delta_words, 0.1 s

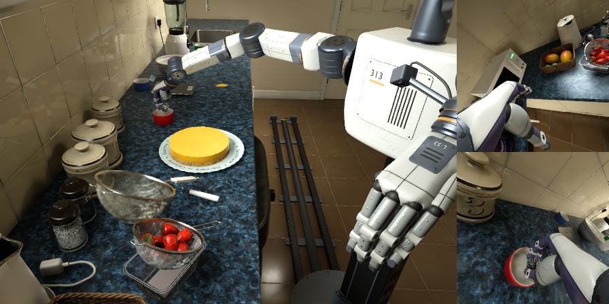R -280 599 1310, -1 100 -1, -69 0 73, 17, tips 15 30 124, 24 61 125, 6 62 125, -10 41 62, -21 40 56. L 213 314 311, 0 100 0, 84 0 54, 96, tips 15 12 123, 21 -106 124, 4 -106 125, -13 -107 122, -28 -104 102. Base. Camera 665, 1 53 85, 100 -1 0

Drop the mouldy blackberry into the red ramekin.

R right 1 up 9 open 7t500496500i500505500m500505500r500500500l500500500 L right 0
